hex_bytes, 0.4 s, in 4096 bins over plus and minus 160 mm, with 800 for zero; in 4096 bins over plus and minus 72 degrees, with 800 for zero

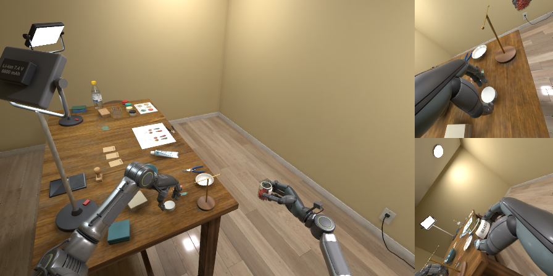R 296 671 693, -96 0 27, 27 0 96, 48, tips 18 23 148, 24 89 149, 4 88 149, -15 88 145, -33 85 130. L -121 711 643, 0 100 0, -55 0 -83, 55, tips 18 -20 148, 28 -93 149, 8 -93 149, -12 -48 78, -25 -47 70. Camera 747, 3 52 86, 100 -6 0

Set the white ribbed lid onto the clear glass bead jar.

800800801800800800B628008008008008008008008008008008008008008008008038048598008008007DF7FF83E7FC8007E28008007E47FF8017FA8117FE806811
